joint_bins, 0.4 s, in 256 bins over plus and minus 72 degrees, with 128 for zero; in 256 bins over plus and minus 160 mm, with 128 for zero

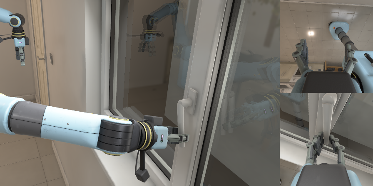R joints -27 118 45 14 51 86, 571 -718 1430, 92 16 -35, 28 -91 31, 18. L joints 16 146 131 145 -71 23, 266 333 1345, 0 0 -100, 0 -100 0, 104. Torso joints 567. Camera 178 -1151 1800, 46 79 -40, 88 -48 7

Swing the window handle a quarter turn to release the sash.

125 132 123 122 123 108 0 128 127 128 127 127 129 255 128
